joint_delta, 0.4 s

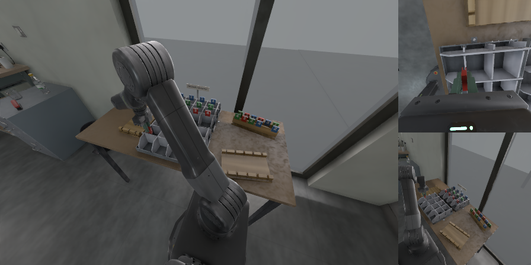R joints -67 44 73 0 63 -23, 336 496 139, 0 0 -100, 100 1 0, 11. Torso joints 448. Base. Head 19 46. Camera -94 30 690, 66 22 -72, 33 -95 0

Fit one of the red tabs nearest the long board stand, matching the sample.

R501506505502487498489 E500500
